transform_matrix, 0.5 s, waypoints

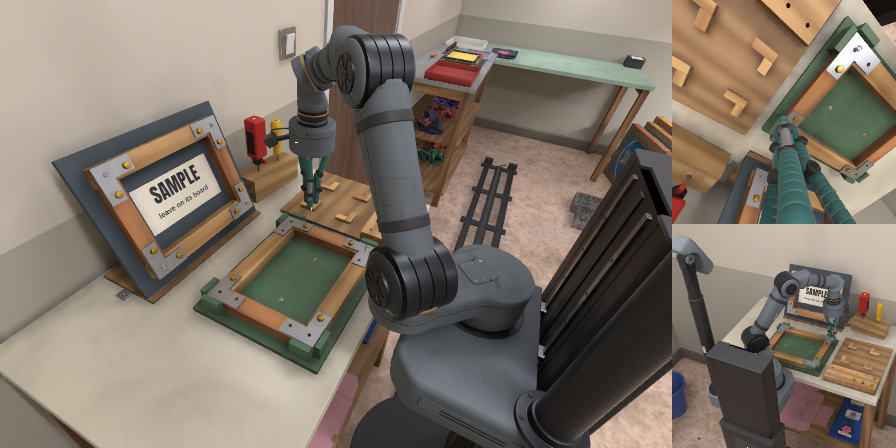R 477 -138 90, 0 0 -100, -98 18 0, 8. Base. Camera 124 487 582, 32 -72 -62, -89 -46 7
matrix: -0.183 -0.983 -0.003 0.477 -0.983 0.183 -0.004 -0.138 0.005 0.002 -1.000 0.090; gripper: 0.008
base: 0.000 0.000 0.000

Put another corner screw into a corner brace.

matrix: -0.175 -0.984 0.003 0.514 -0.984 0.175 0.004 -0.104 -0.005 -0.003 -1.000 0.072; gripper: 0.006
